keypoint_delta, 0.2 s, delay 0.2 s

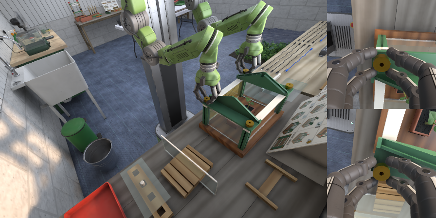R 120 457 523, 0 100 0, 80 0 -60, 13, tips 19 -15 147, 18 14 146, -18 15 146, -18 -14 147. L 357 456 706, 0 100 0, 64 0 -77, 13, tips 19 15 146, 18 -15 146, -18 -15 147, -18 15 147. Base. Camera 661, -11 68 73, 99 17 0

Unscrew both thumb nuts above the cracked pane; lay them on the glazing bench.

R501500500524500504473500495t500505500i500496500m500496500r500505500 L499501500476499503527499499t500495500i500504500m500506500r500495500 B500500500
